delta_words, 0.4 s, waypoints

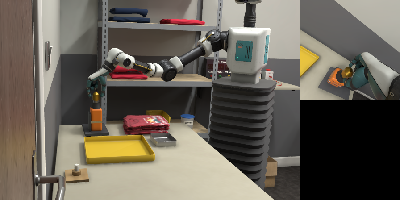R -259 340 1720, 2 100 -9, -97 -1 -23, 27, tips 16 18 124, 15 76 125, 6 43 74, -10 40 64, -22 39 59. Base. Camera 539, 1 20 98, 100 -4 0

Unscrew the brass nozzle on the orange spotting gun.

R right 1 away 2 tipnear 16 cw 41 tipleft 2 open 1t500500500i500500501m500500500r500500502l500500500
